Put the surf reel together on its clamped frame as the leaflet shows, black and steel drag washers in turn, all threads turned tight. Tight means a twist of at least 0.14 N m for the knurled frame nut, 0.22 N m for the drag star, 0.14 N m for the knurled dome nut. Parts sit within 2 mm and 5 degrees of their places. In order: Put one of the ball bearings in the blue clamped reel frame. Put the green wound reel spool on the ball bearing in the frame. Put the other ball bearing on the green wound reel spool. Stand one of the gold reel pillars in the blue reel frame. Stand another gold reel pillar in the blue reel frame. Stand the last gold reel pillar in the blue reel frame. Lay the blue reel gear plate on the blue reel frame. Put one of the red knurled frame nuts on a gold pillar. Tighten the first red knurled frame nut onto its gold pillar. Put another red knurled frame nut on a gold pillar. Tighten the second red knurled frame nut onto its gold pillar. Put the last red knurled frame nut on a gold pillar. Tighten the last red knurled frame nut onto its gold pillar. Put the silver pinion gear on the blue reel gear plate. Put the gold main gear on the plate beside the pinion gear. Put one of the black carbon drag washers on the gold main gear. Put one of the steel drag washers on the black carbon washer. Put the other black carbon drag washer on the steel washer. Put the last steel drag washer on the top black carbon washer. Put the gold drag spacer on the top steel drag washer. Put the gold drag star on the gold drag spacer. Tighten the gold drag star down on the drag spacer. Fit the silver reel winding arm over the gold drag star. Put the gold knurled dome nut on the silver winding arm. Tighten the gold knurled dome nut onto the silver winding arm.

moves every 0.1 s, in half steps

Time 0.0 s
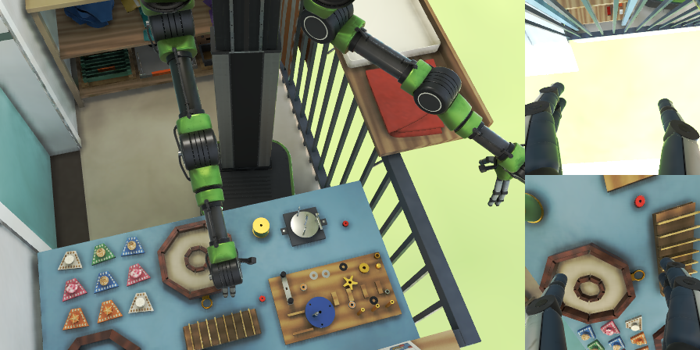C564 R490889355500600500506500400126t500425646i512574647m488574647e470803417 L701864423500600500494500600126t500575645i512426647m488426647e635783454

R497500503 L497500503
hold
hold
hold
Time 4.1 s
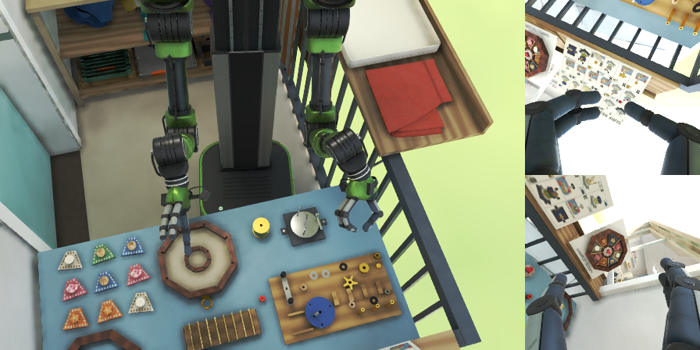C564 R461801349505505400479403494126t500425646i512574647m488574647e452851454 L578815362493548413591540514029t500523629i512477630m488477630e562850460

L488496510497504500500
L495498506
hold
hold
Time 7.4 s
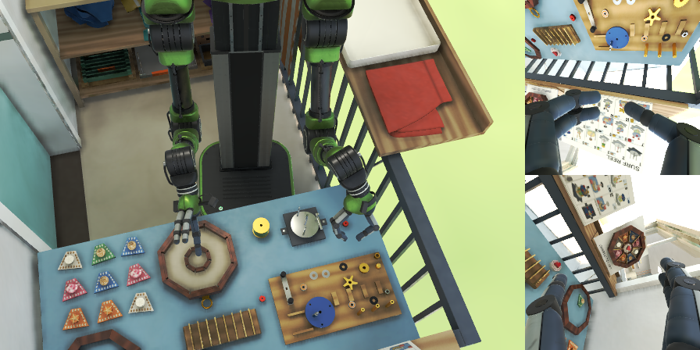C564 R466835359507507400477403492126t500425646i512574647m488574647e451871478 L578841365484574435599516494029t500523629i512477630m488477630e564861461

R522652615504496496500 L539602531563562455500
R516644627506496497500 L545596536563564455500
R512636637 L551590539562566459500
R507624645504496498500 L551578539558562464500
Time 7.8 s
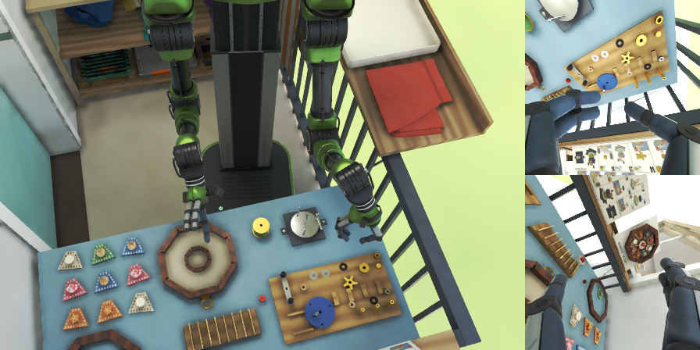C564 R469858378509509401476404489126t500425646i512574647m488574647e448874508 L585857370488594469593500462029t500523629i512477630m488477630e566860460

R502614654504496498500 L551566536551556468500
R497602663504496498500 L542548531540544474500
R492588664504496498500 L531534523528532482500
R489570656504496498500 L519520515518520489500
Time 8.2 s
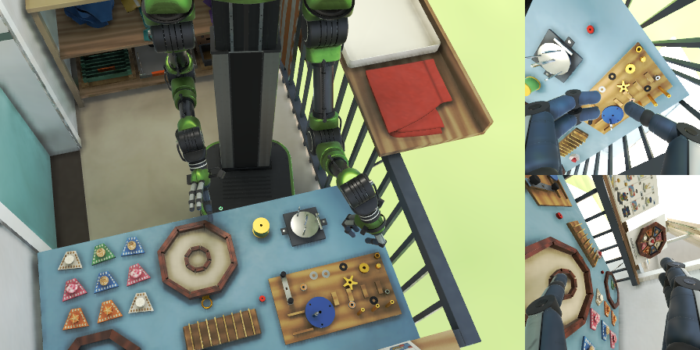C564 R469875402511512401475404486126t500425646i512574647m488574647e442867538 L592866376498600496579499439029t500523629i512477630m488477630e567860459

R486554642504498498500 L510512510
R487538611503498500500 L506506505506506497500
R489526583 L503504503
R494514551
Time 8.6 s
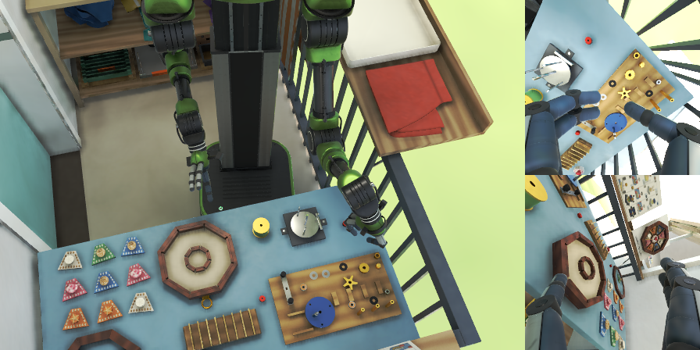C564 R467882421512514402475405484126t500425646i512574647m488574647e436855557 L594868377500600500576500435029t500523629i512477630m488477630e568860459

R495508528
R498504514
hold
hold
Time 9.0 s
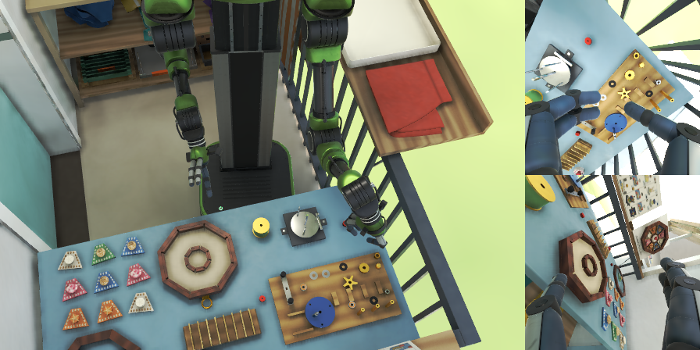C564 R466883425513514402475405484126t500425646i512574647m488574647e435852560 L594868377500600501576500435029t500523629i512477630m488477630e568860459

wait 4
R500504500
hold
hold
hold
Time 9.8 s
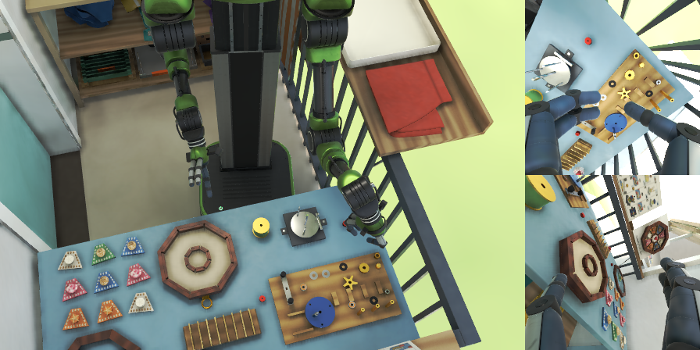C564 R466883425513514402475405484126t500425646i512574647m488574647e435852560 L594868377500600501576500435029t500523629i512477630m488477630e568860459

B501499500
B505493498
B513482494
B522469489
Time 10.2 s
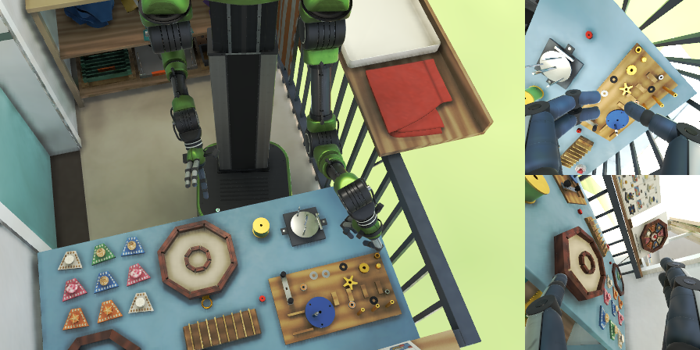C564 R462882422511513402475404484126t500425646i512574647m488574647e432852558 L588868373500600500575500434029t500523629i512477630m488477630e564860456

B529459486
B532454485
B532455485
B528460486
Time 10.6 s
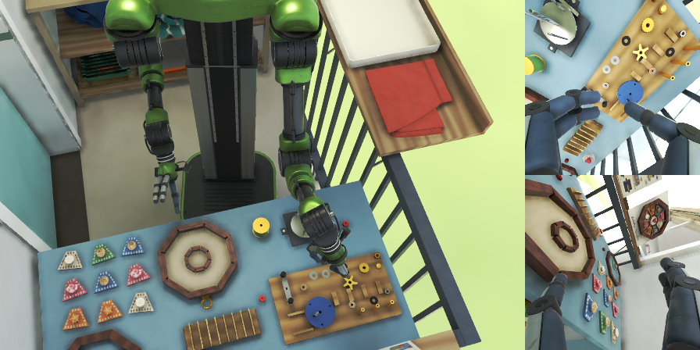C564 R437883408507514401474405485126t500425646i512574647m488574647e415852547 L561868353501600501572500431029t500523629i512477630m488477630e543860439

B522469489
B514481493
hold
R507498504501500501500
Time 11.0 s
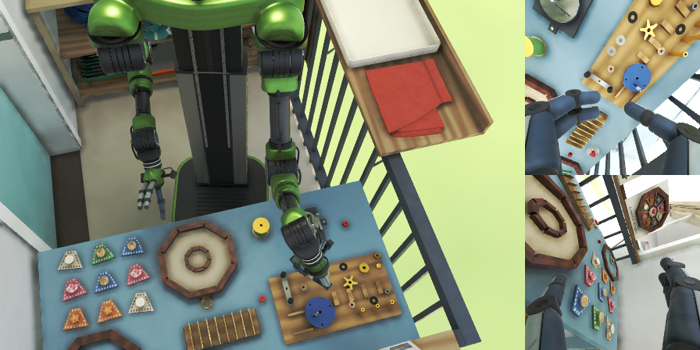C564 R428883404505514401474405485126t500425646i512574647m488574647e407852542 L551868347501600501571500429029t500523629i512477630m488477630e532860431

hold
R503500503
hold
R496504499
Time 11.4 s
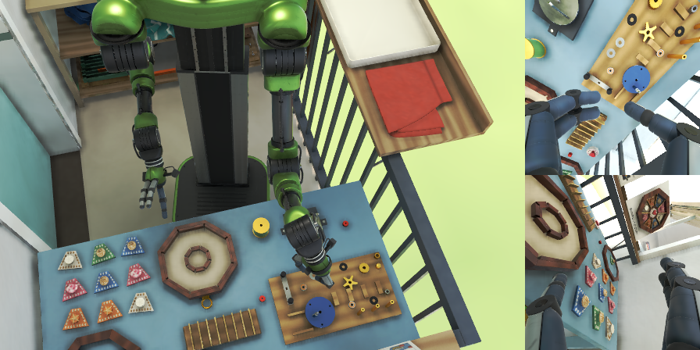C564 R429883405505514401474405485126t500425646i512574647m488574647e407853542 L552868347500600501571500429029t500523629i512477630m488477630e533860431

hold
hold
L502496504
L500500503
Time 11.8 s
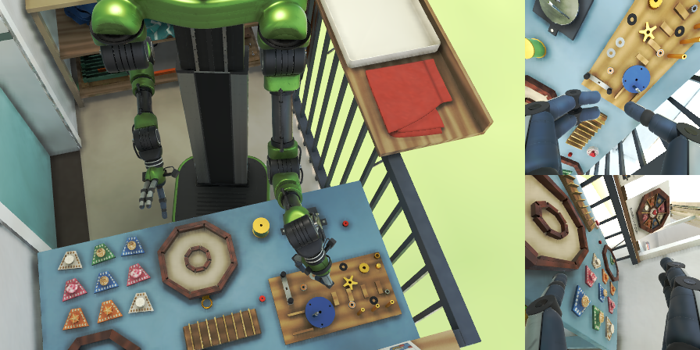C564 R429883405505514401474405485126t500425646i512574647m488574647e407853542 L552868348500600500571500429029t500523629i512477630m488477630e532860431

L497534503
L497578506
L498614509
L498630509
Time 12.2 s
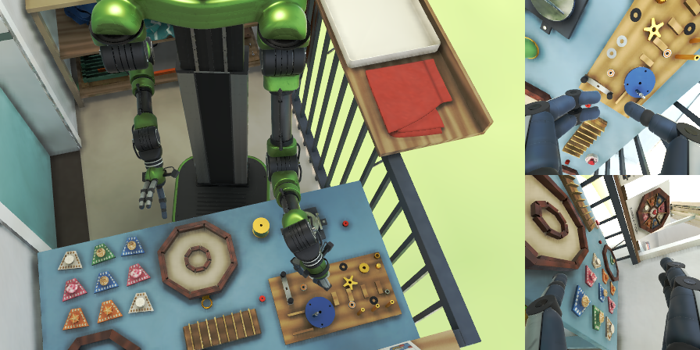C564 R429883405505515401474405485126t500425646i512574647m488574647e407853542 L552879348500600501571500429029t500523629i512477630m488477630e532862435

L498636509
L496638507
L496634507
L497624506497500500500
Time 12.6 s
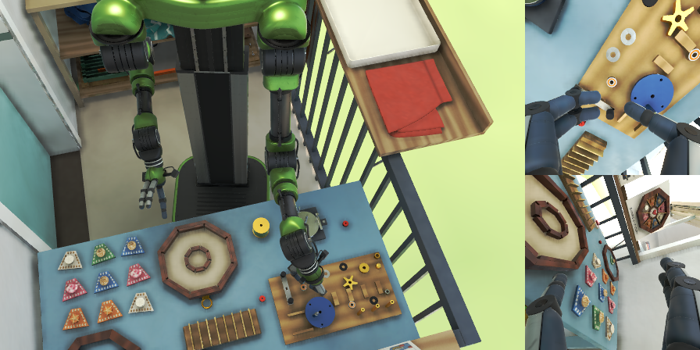C564 R429883405505515401474405485126t500425646i512574647m488574647e407853542 L552900349500600501571500430029t500523629i512477630m488477630e531866443

L497600506
L499576504
L500548503
L500528503
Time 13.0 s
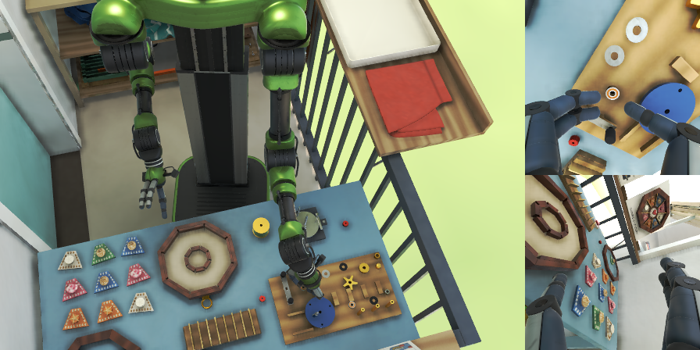C564 R429883405505514401474405485126t500425646i512574647m488574647e407853542 L551912349500600500571500430029t500523629i512477630m488477630e531867447

L500514500
hold
hold
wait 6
L500504500
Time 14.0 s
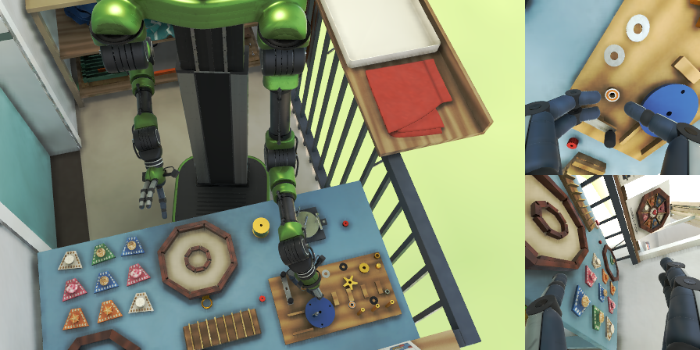C564 R429883405505514401474405485126t500425646i512574647m488574647e407853542 L551913349500600500571500430029t500523629i512477630m488477630e531868447

L500508500
L500512500
L500516500
L501516501
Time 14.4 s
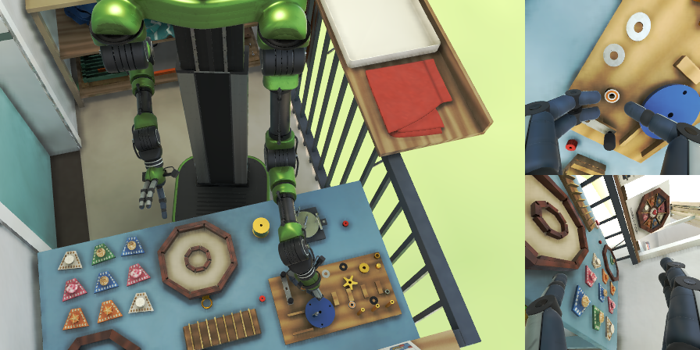C564 R429883405505514401474405485126t500425646i512574647m488574647e407853542 L551914349500600500571500430029t500523629i512477630m488477630e531868447

L501518501501498501500
L501518501
L501518501
L499516501
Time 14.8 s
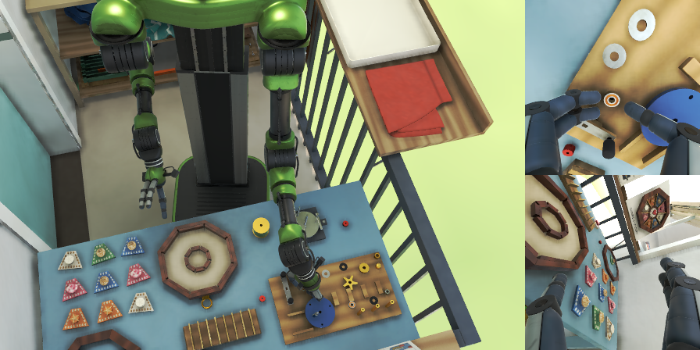C564 R429883405505514401474405485126t500425646i512574647m488574647e407853542 L551917349500600500572501430029t500523629i512477630m488477630e531867447

L499516501
L499518501
L500516503
L501512501
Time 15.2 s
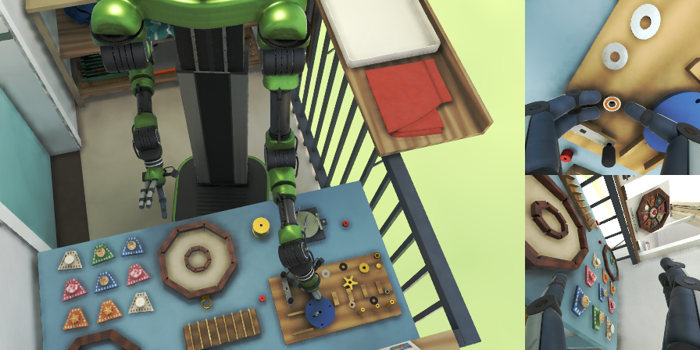C564 R429883405505514401474405485126t500425646i512574647m488574647e407853542 L551919349500600501572501430029t500523629i512477630m488477630e531868447

hold
L500502500
Lt500501501
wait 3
Lt500502501
Lt500501501i500501500m500501500
Lt500496500i500505500m500505500
hold
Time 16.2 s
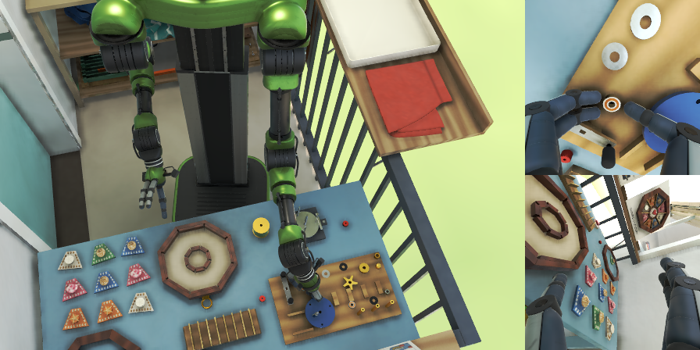C564 R429883405505514401474405485126t500425646i512574647m488574647e407853542 L551919349500600500572500430027t500523629i512478630m488478630e531867447

Lt500495500i500505500m500505500
Lt500495500i500505500m500505500
Lt500495500i500505500m500505500
Lt500495500i500505500m500505500
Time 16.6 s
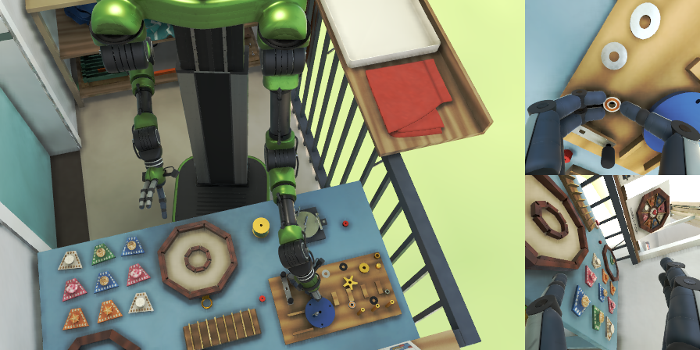C564 R429883405505514401474405485126t500425646i512574647m488574647e407853542 L551919349500600500572500430016t500517629i512484631m488485630e531867447

Lt500501500i500499500m500505500
Lt500501500i500499500m500505500
Lm500505500
Lt500497499i500503499m500500499
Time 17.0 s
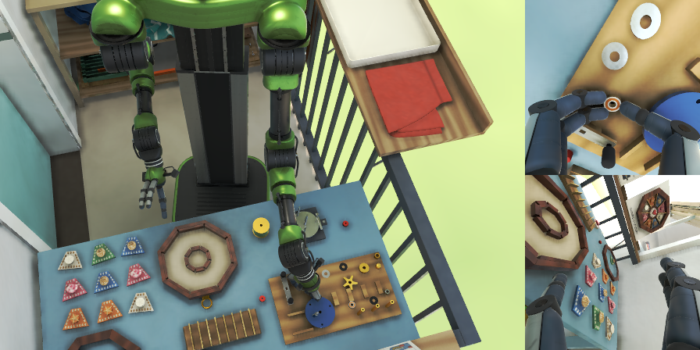C564 R429883405505514401474405485126t500425646i512574647m488574647e407853542 L551919349500600500572501430014t500517629i512484631m488489631e531867447

Lt500496499m500500499
hold
hold
Lt500498499
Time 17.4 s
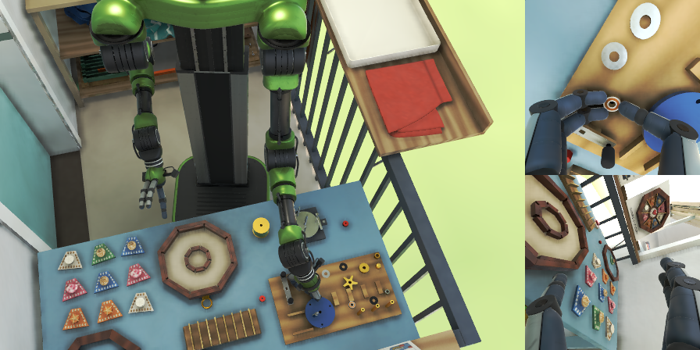C564 R429883405505514401474405485126t500425646i512574647m488574647e407853542 L551919349500600500572501430013t500516629i512485631m488488630e531867447

hold
L500504503
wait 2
L499484501m500501499
L499462504
L501434517500494500500
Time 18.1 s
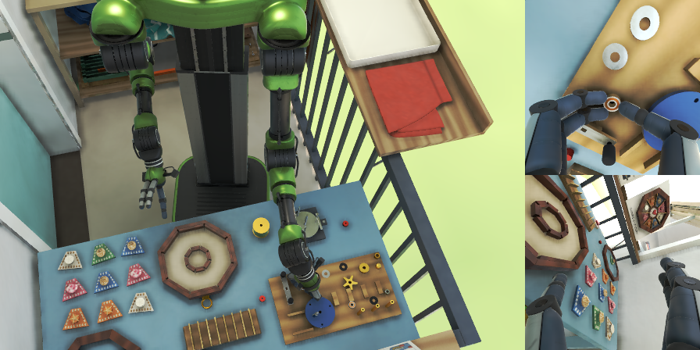C564 R429883405505514401474405485126t500425646i512574647m488574647e407853542 L551917349500600500572501430013t500516629i512485631m488488630e531868447

L503418538500484500500
L504416569500474500500
L505422597500468500500
L506432617500464500500
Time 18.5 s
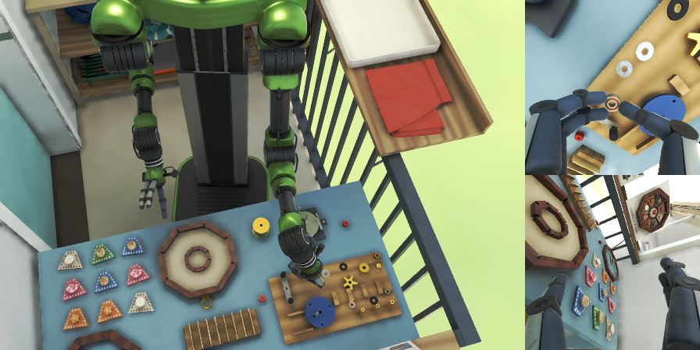C564 R429883405505514401474405485126t500425646i512574647m488574647e407853542 L552904358500600500579500438013t500516629i512485631m488488630e530869452

L506440626500462500500
L507446631501460501500
L508450633503460500500
L507452634503460500500
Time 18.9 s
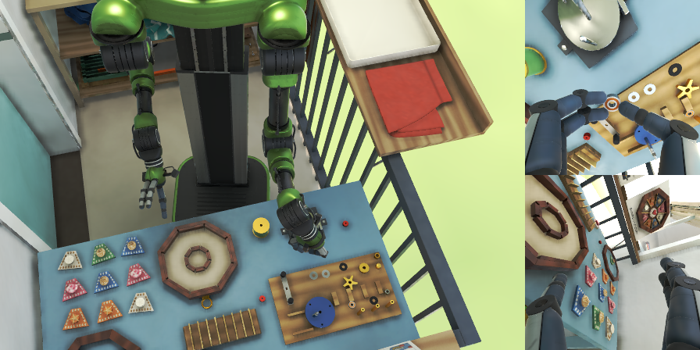C564 R429883405505514401474405485126t500425646i512574647m488574647e407853542 L553895377500600499590500456013t500516629i512485631m488488630e529873465

L507454634503460500500
L507460631503462500500
L508470621503464500500
L505492589503474500500
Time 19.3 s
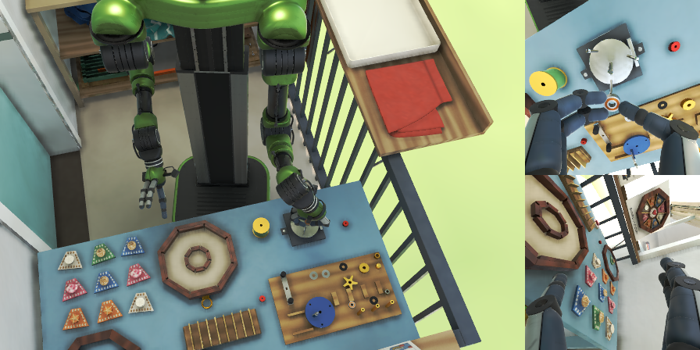C564 R429883405505514401474405485126t500425646i512574647m488574647e407853542 L554888398500600499597500475013t500516629i512485631m488488630e528874477

L502514554501484501500
L501522525
L500520511
hold
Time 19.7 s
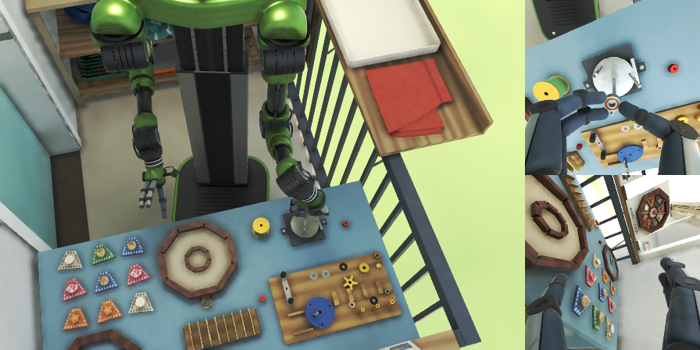C564 R429883405505514401474405485126t500425646i512574647m488574647e407853542 L554890404499600500598501482013t500516629i512485631m488488630e527874484

L500508503501498499500
hold
hold
L500502500500500500500
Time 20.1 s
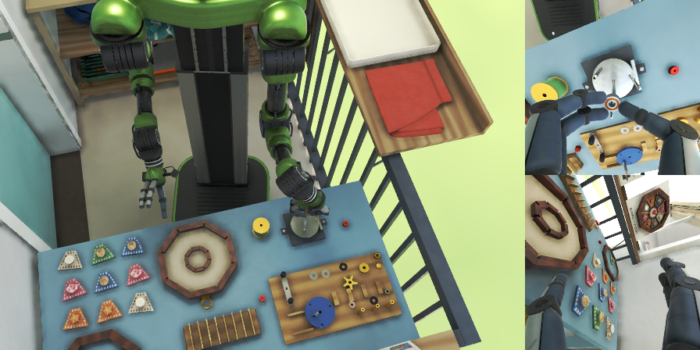C564 R429883405505514401474405485126t500425646i512574647m488574647e407853542 L554890405500600500599500483013t500516629i512485631m488488630e527874484

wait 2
L500502500
L501506499
L501512499
L501516499
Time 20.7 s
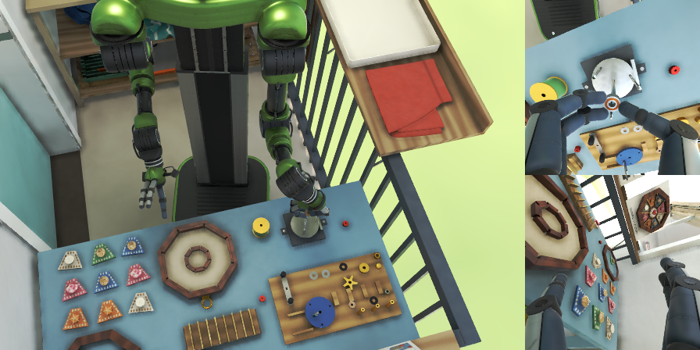C564 R429883405505514401474405485126t500425646i512574647m488574647e407853542 L555891404500600500598500483013t500516629i512485631m488488630e527874484

L501516499
L501516499
L503516497503500500500
L501516499
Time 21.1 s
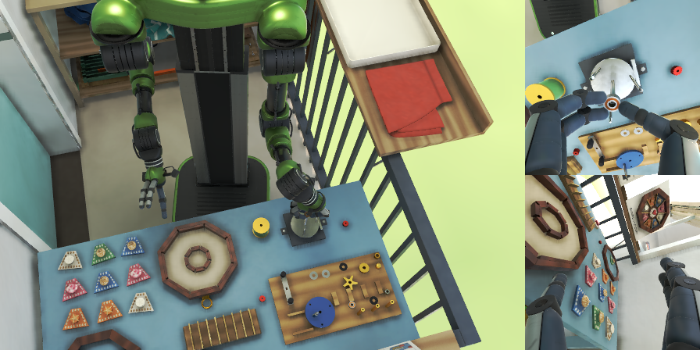C564 R429883405505514401474405485126t500425646i512574647m488574647e407853542 L555894404500600501598500483013t500516629i512485631m488488630e527874485

hold
L500506500500500500500
hold
Lt500499500i500503498m500500501
hold
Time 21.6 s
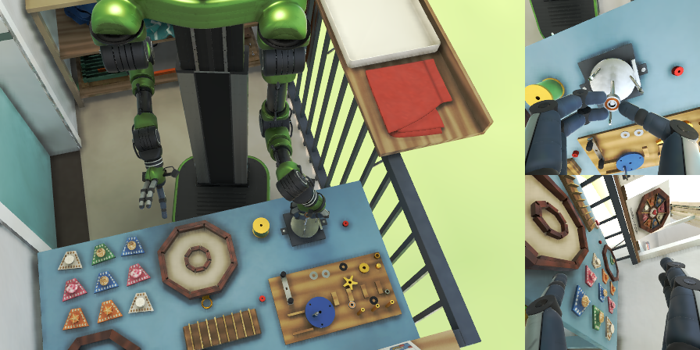C564 R429883405505514401474405485126t500425646i512574647m488574647e407853542 L555894404500600501598500483013t500516629i512485631m488488630e527874484

hold
L500520500
L501538501
L501558501
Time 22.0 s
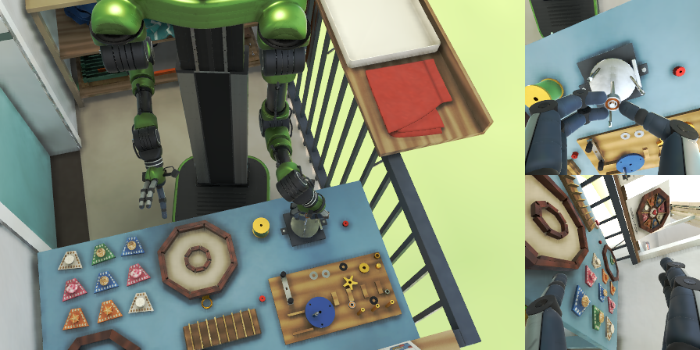C564 R429883405505514401474405485126t500425646i512574647m488574647e407853542 L555897404500600501598500483013t500517630i512485630m488488631e527874485

L501570501
L500576500
L500578500
L500568500
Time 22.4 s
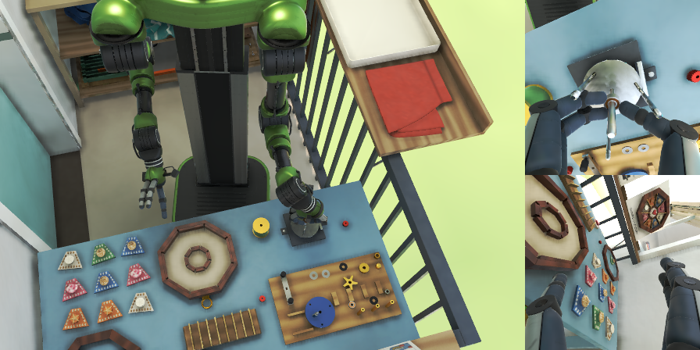C564 R429883405505514401474405485126t500425646i512574647m488574647e407853542 L555908404500600501598500483013t500517630i512485630m488488631e526874489

L500554500
L500536500
hold
hold
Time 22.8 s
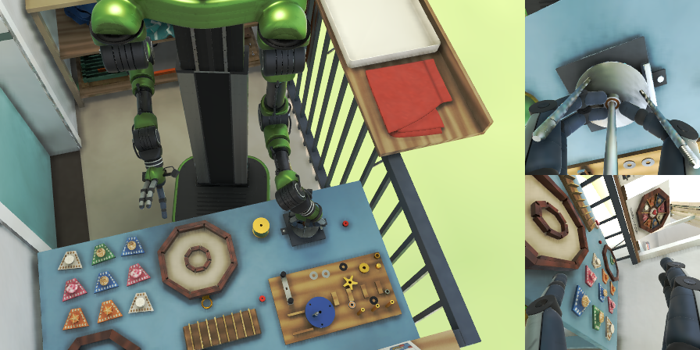C564 R429883405505514401474405485126t500425646i512574647m488574647e407853542 L555914404500600501598500483013t500517630i512485630m488488631e526874490

hold
hold
hold
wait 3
Li500501500
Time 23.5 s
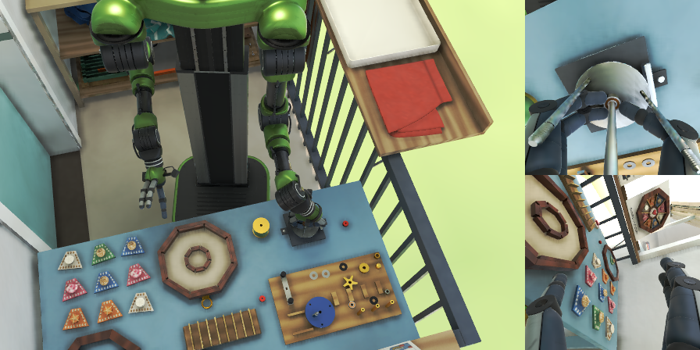C564 R429883405505514401474405485126t500425646i512574647m488574647e407853542 L555914404500600501598500483013t500517630i512485630m488488631e526874490

Lt500499500i500501500
Lt500502500i500498500m500498500
Lt500503500i500497500m500497500
Lt500505500i500496500m500495500
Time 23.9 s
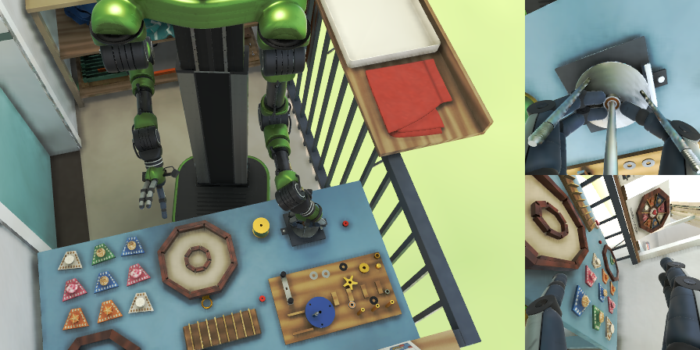C564 R429883405505514401474405485126t500425646i512574647m488574647e407853542 L555914404500600501598500483017t500518629i512483631m488486631e526874490

Li500496500
Lt500504500i500498500
Lt500503500
hold
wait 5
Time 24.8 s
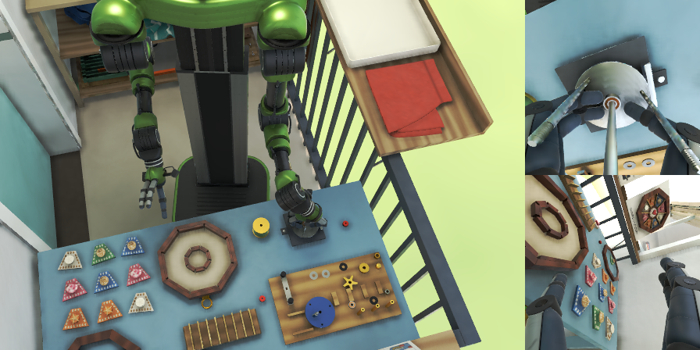C564 R429883405505514401474405485126t500425646i512574647m488574647e407853542 L555914404500600501598500483025t500523629i512480631m488483631e526874490

L501474501t500509500i500492500m500488500
L500440500t500521508i500483506m500480506
L499402499500502500500t500519512i500483510m500481510
L492380500500504500500t500512510
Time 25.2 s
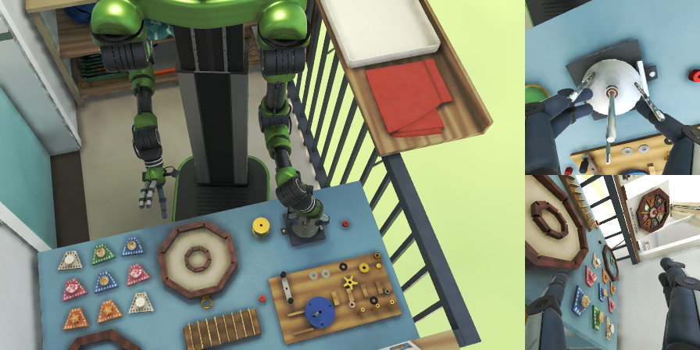C564 R429883405505514401474405485126t500425646i512574647m488574647e407853542 L555905404500600501598500482060t500542638i512464638m488465638e526874489

L463380499500508500500t500503505i500492506m500492506
L430394496500512500500i500496503
L394434494500514500500
L369472491500516500500
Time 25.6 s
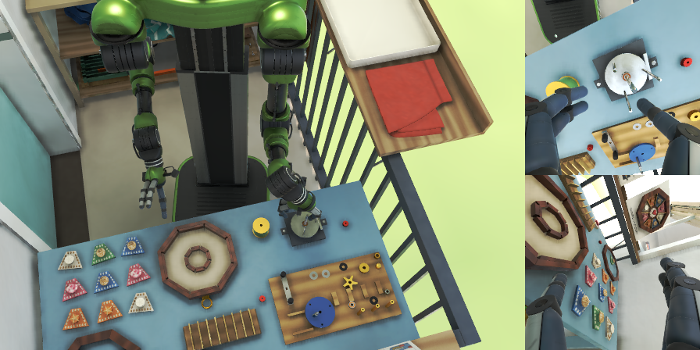C564 R429883405505514401474405485126t500425646i512574647m488574647e407853542 L544889403501600500597500476066t500542641i512459642m488459642e527874483

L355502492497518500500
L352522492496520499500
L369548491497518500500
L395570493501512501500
